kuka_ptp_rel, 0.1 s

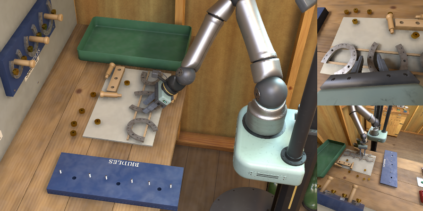R joints 65 48 61 140 28 -31 110, 508 -34 45, 67 14 -73, 19 -98 0, 40. Torso joints 522. Base. Camera 193 1322 1373, 14 -71 -69, -98 -19 0

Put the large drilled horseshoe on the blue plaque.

PTP_REL {A1 -0.12, A2 0.57, A3 -0.28, A4 -0.04, A5 -0.38, A6 -0.38, A7 -0.07}
